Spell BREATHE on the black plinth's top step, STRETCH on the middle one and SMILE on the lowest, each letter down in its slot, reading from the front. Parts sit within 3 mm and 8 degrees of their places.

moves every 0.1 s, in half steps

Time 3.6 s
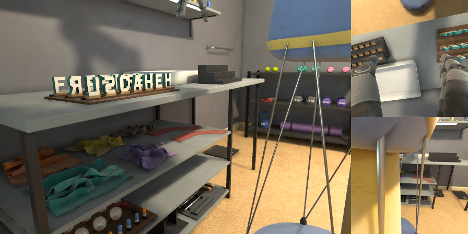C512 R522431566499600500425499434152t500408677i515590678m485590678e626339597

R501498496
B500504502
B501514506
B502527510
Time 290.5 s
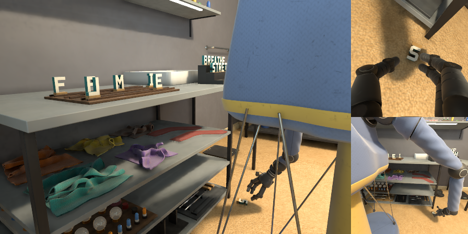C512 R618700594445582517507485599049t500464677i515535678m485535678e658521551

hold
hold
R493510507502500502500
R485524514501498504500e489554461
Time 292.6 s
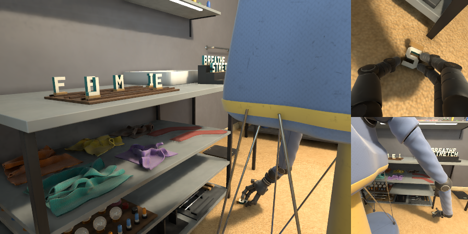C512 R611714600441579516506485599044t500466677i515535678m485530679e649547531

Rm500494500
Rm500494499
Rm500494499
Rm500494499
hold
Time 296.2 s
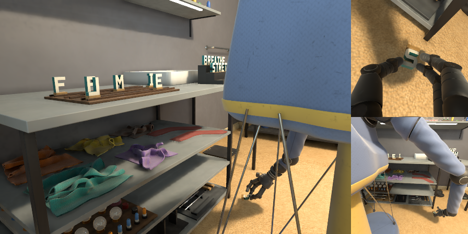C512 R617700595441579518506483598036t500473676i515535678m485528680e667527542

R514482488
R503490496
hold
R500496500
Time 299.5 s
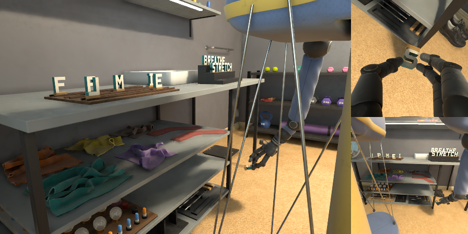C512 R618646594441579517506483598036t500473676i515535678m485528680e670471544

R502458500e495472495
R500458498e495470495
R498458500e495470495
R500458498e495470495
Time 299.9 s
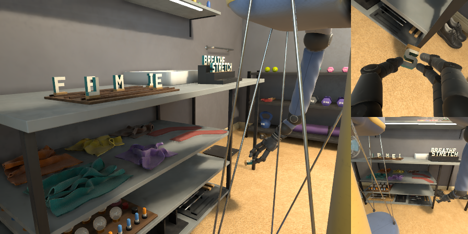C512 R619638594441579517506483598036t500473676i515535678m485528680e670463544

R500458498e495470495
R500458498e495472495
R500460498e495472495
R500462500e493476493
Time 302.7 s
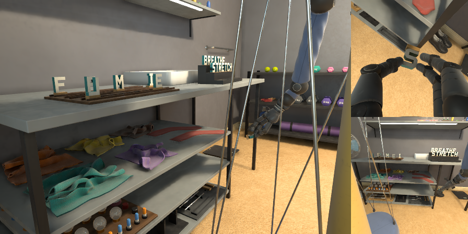C512 R619594594442579516504483598036t500473676i515535678m485528680e671420545

R505420495496470487500
R506408499495458481500e519394554
R502404498496450477500e523398543
R501408496498448477500e519412532
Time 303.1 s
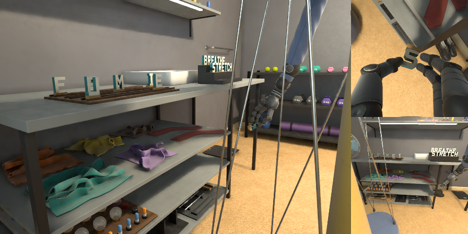C512 R620576593451587499472485595036t500473676i515535678m485528680e677397555

R498410498498448477500e507422530
R496416499500448478500
R494420501504448478500
R494424499506448477500
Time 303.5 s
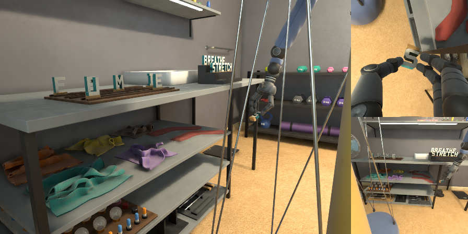C512 R620559592469594488437489577036t500473676i515535678m485528680e679380561

R494426497506448477500
R494428499510448479500
R492430499512448480500
R490432498513448482500
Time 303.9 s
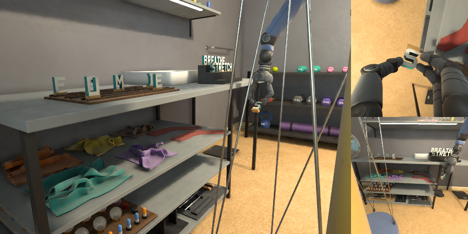C512 R619545592488599489412494547036t500473676i515535678m485528680e680370563

R488432498515448482500
R490432498517450485500
R488434498519450487500
R488434500520448489500
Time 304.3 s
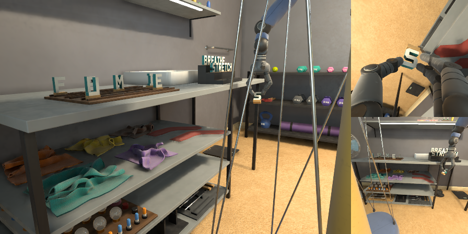C512 R618531593500600501401500511036t500473676i515535678m485528680e683363563

R486436500520448491500
R488436500521450494500
R486438500521452496500
R488436500522450500500
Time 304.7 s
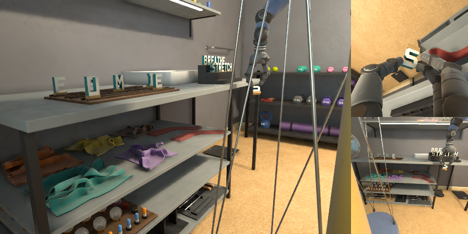C512 R614517594500599517404505473036t500473676i515535678m485528680e689355560

R486436501522450502500
R486434501522450504500
R481434503521450506500
R479434506521450510500
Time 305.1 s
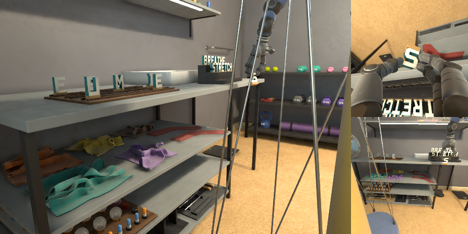C512 R611504595488594531420509440036t500473676i515535678m485528680e697344554

R476434510520450512500e541454465
R474434512520450514500
R467432516520450516500
R460436521517450517500
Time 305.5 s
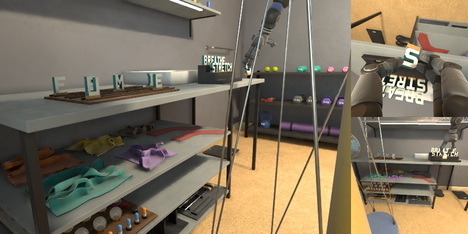C512 R604489598467588535446514417036t500473676i515535678m485528680e705335547

R448440527515450519500
R432456537513454519500
R421476547509462518500
R420512551506478511500
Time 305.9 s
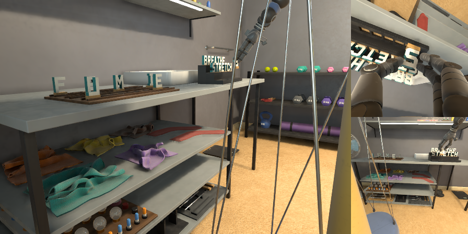C512 R588482607447580529472516405036t500473676i515535678m485528680e705334547

R427538546503492505500
R443548535
R461544524
R477532512
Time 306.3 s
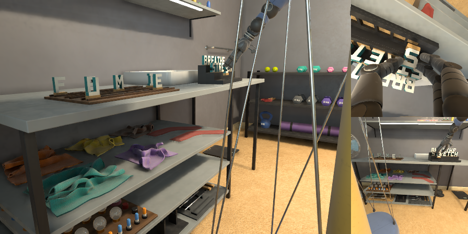C512 R577493614446579528474516405036t500473676i515535678m485528680e696346555

R487520506
R496508501
hold
hold
hold
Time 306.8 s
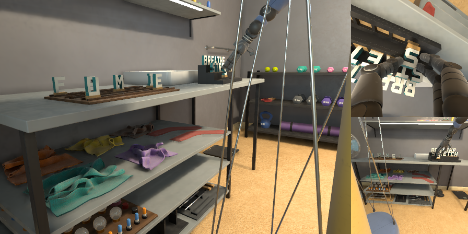C512 R576495615446579529474517405036t500473676i515535678m485528680e693349557

R500502498501500504500
R502508498503500509500
R502510498504500511500
R502508498504498511500
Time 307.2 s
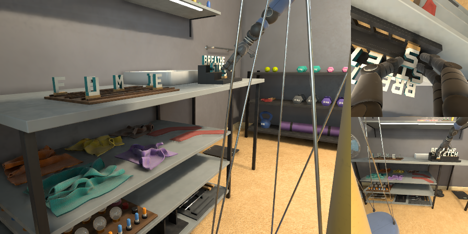C512 R576497615442576530473516405036t500473676i515535678m485528680e693350557

R502506498
R500502498502500502500
hold
hold
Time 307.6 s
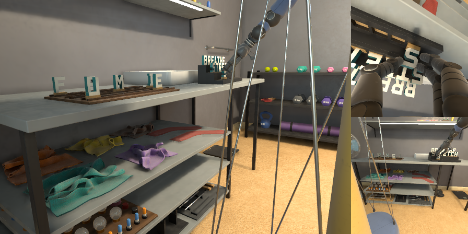C512 R576498615440574530473517405036t500473676i515535678m485528680e693351557

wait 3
R501498496
hold
R501496496
hold
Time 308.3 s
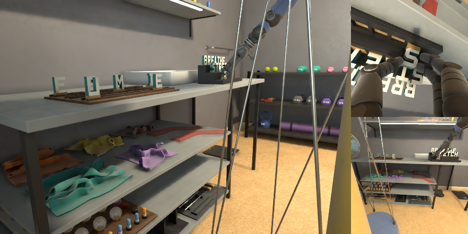C512 R576498615440574530473517405036t500473676i515535678m485528680e693351557

hold
hold
R502498498502500502500
hold
R500500498
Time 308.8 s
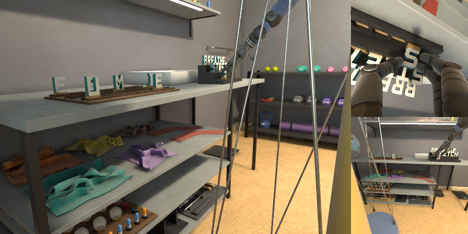C512 R576498615439573531473517405036t500473676i515535678m485528680e693351557

R498504498
R501508496
R501510496
R500510498
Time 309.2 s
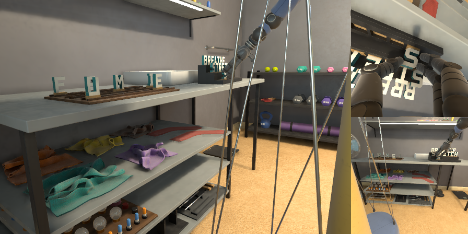C512 R576501615439573531473517405036t500473676i515535678m485528680e692352558

hold
hold
hold
Rt500492500i500503500m500506500
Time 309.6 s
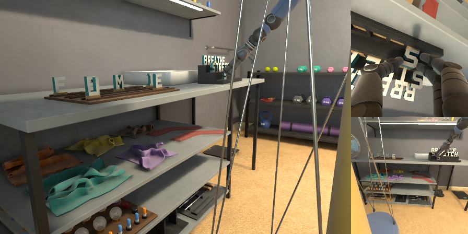C512 R576502615439573531473517405036t500473676i515535678m485529680e692353558

Rt500493500
Rt500493500m500506500
Rt500492500m500505499
Rt500491500m500504499
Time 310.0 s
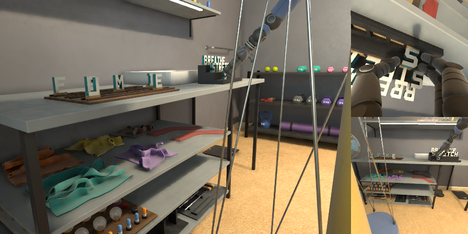C512 R576502616439573531473517405051t500463676i515538678m485535680e692353558

Rm500504498
Rm500504498
hold
hold
hold
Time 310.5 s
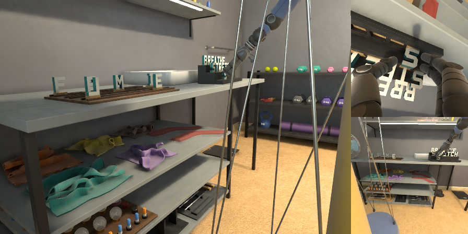C512 R576502615439573531473517405058t500458676i515538678m485540678e692353558

R503490494m500501500
R505482493
R510470492
R510460490
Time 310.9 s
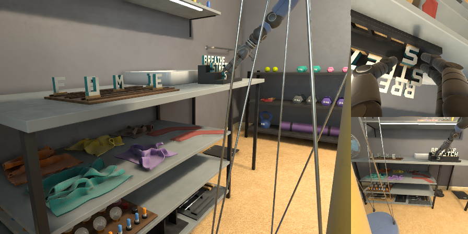C512 R577498615439573531473517405059t500458676i515538678m485540678e693350557

R495450483
R473446469500498498500
R444448447499490496500
R420454427497482491500
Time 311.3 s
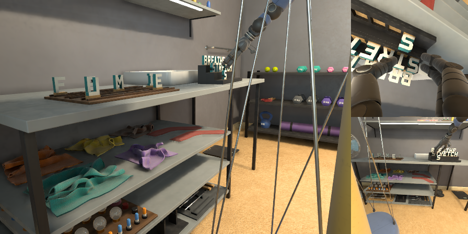C512 R572488608439574529476517405059t500458676i515538678m485540678e696345555

R405464416498476487500
R400476411499472486500
R401486407497470485500
R399490407499468484500
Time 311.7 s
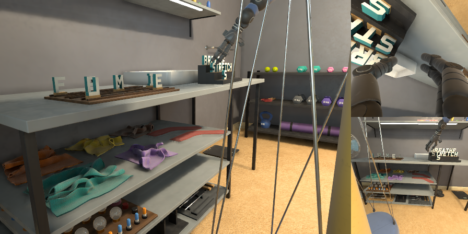C512 R552483589443580517496518402059t500458676i515538678m485540678e690351559

R398494409501466482500e429554544
R398496409501466482500e414552550
R393496404502462480500
R393498404504462478500
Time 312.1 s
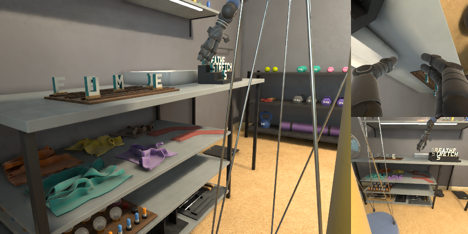C512 R531483569451587505523519405059t500458676i515538678m485540678e673363569

R399498407505462481500
R400498409505464481500
R404496412507464481500e348544542
R404496412509464481500e341536537
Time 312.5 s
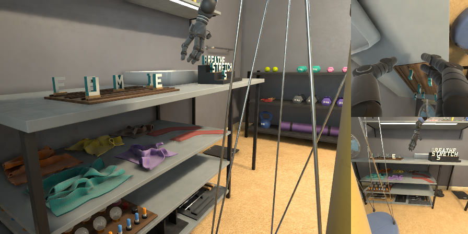C512 R510483549462593497551518416059t500458676i515538678m485540678e644375578

R406496414511466484500e337534526
R410496415511466484500e336530517
R411494417511468484500e336522509
R412492415513468486500e332516498
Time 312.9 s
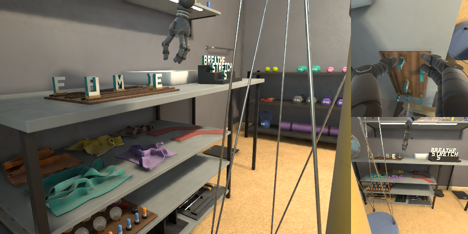C512 R491483531473596497572518433059t500458676i515538678m485540678e609381581

R412494415512470488500e335510489
R414496415512470488500
R411494417512470490500
R413498417514472492500
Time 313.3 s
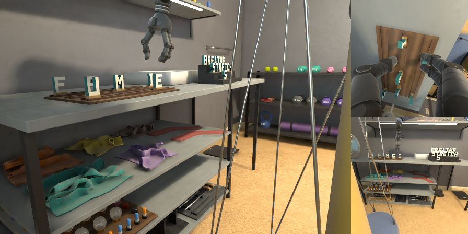C512 R473482513481598500587517453059t500458676i515538678m485540678e573383576

R417500418514476492500e349486457
R416506416514476492500e344466450
R408512412513476494500e349476436
R413524417511478496500e368484432
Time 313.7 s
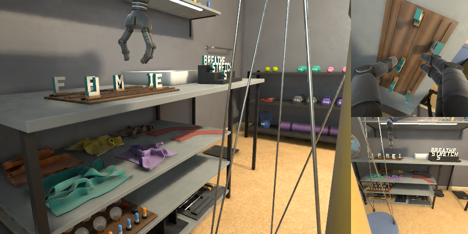C512 R454484495486599507595516471059t500458676i515538678m485540678e540379564

R428536428509484497500e381462436
R452540451504490499500e413454452
R474536473502496500500e456484472
R492526490
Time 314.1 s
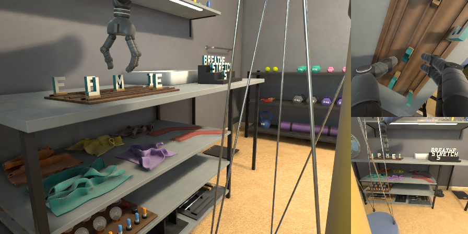C512 R443493484487599510597515480059t500458676i515538678m485540678e520372552

hold
hold
hold
hold
